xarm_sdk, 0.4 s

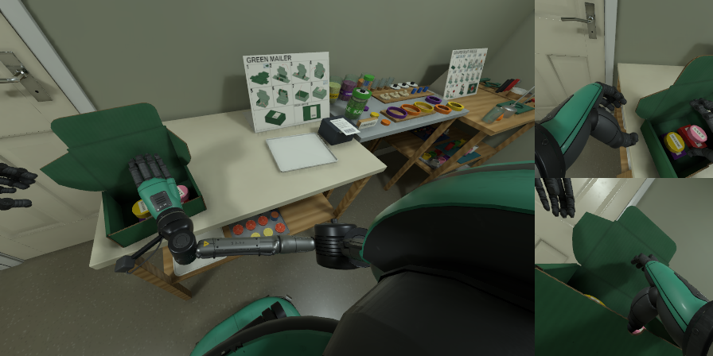R 534 60 77, 81 10 -57, 57 6 82, 96, tips 15 -36 106, 22 130 107, 4 130 108, -13 131 105, -31 125 83. L 559 261 163, 5 -69 -73, -100 -7 0, 60, tips 15 -8 125, 21 -83 125, 4 -84 125, -12 -84 121, -28 -85 109. Base. Head -30 42. Camera 130 -42 483, 55 -37 -75, -50 -87 7
right.set_servo_cartesian([533.9, 59.6, 77.0, 125.0, -0.4, 97.0])
right.set_gripper_position(850)
right.move_thumb(15.2, -36.3, 106.5)
right.move_index(21.6, 129.5, 106.6)
right.move_middle(3.7, 130.3, 108.0)
right.move_ring(-12.7, 130.7, 104.9)
right.move_little(-30.7, 125.1, 83.3)
left.set_servo_cartesian([558.5, 260.8, 162.8, -179.9, -43.5, -86.3])
left.set_gripper_position(534)
left.move_thumb(15.5, -8.5, 124.6)
left.move_index(20.6, -83.1, 125.2)
left.move_middle(3.8, -84.4, 125.1)
left.move_ring(-12.1, -84.2, 121.3)
left.move_little(-27.9, -84.9, 109.0)
base.move(0.0, 0.0, 0.0)
head.move(-30.0, 42.1)

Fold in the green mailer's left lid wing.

right.set_servo_cartesian([535.1, 59.6, 72.0, 125.7, -0.3, 97.0])
right.move_thumb(14.9, -36.5, 106.8)
right.move_index(21.5, 129.6, 106.6)
right.move_middle(3.7, 130.6, 107.5)
right.move_ring(-12.6, 130.9, 104.8)
right.move_little(-30.7, 124.7, 83.4)
left.set_servo_cartesian([563.2, 261.7, 160.9, -180.2, -44.2, -86.1])
left.set_gripper_position(464)
left.move_thumb(15.3, -11.0, 124.6)
left.move_index(20.6, -81.4, 125.2)
left.move_middle(4.0, -81.2, 125.1)
left.move_ring(-12.1, -83.6, 121.3)
left.move_little(-27.9, -84.9, 108.8)
base.move(0.0, -0.1, 0.0)
